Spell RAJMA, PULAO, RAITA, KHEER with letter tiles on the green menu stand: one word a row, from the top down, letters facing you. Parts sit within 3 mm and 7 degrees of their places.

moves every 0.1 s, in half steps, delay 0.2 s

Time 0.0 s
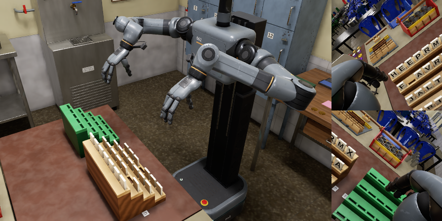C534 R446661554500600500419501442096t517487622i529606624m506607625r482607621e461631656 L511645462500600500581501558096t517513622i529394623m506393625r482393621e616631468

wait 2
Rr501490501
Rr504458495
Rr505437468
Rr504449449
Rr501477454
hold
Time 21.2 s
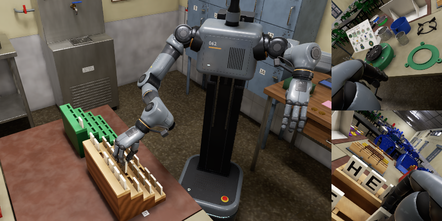C534 R461694454478597486420474446002t516537623i524555624m506555624r487540563e479672562 L606645455500600499531501595096t517513622i529394623m506393625r482393621e687631522

R450466557502500497500e460494547
R438478571r500501497
R429482579501498496500
R426484582
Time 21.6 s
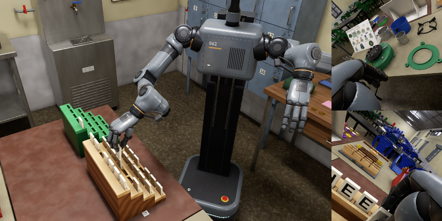C534 R453684463479597487420475446002t516537623i524555624m506555624r487540559e472671571 L606645455500600499531501595096t517513622i529394623m506393625r482393621e687631522

R426482582501498496500r500501499
R428482581
R428482581502500497500e474484575
R426484582502500497500
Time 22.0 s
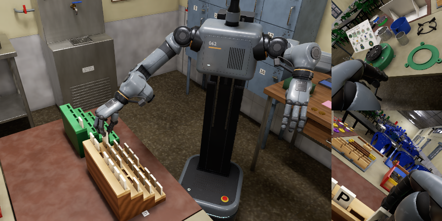C534 R437681482483598486420478444002t516537623i524555624m506555624r487542557e466670589 L606645455500600499531501595096t517513622i529394623m506393625r482393621e687631522

R429484582502498497500
R429482582502498497500
R426482582502500497500
R426486582502500497500
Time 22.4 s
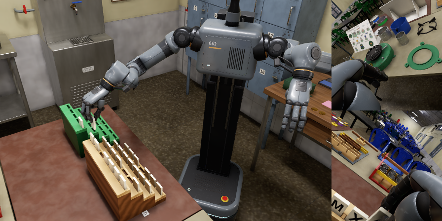C534 R422677500485598488420481443002t516537623i524555624m506555624r487542557e462667605 L606645455500600499531501595096t517513622i529394623m506393625r482393621e687631522

R430494578
R440510568501500498500
R451530556500500497500
R468546533
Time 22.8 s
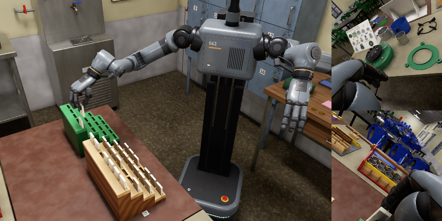C534 R406675517487599488420483442002t516537623i524555624m506555624r487542557e463665616 L606645455500600499531501595096t517513622i529394623m506393625r482393621e687631522

R484554515
R494548505502500501500
R502532501e507504508
R503516500
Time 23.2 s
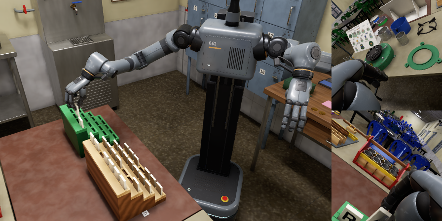C534 R400685524489599488420484442002t516537623i524555624m506555624r487542557e466668620 L606645455500600499531501595096t517513622i529394623m506393625r482393621e687631522

R500506500
hold
hold
hold
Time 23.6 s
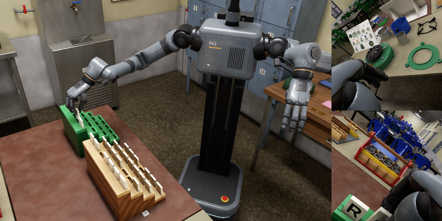C534 R400688524489599489420484442002t516537623i524555624m506555624r487542557e467668620 L606645455500600499531501595096t517513622i529394623m506393625r482393621e687631522

R498502499500502500500
R498506499503504500500
R500512497
R501514498
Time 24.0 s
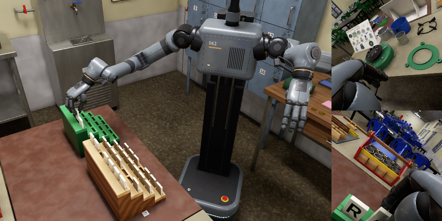C534 R400689524489599490419485443002t516537623i524555624m506555624r487542557e466669619 L606645455500600499531501595096t517513622i529394623m506393625r482393621e687631522

R500518500
R499518502t505527488i499485493m500487493r500501500
R500514500t501510497i500495498m500495498r500501500
Rt500499500i500501500m500501500r500499500
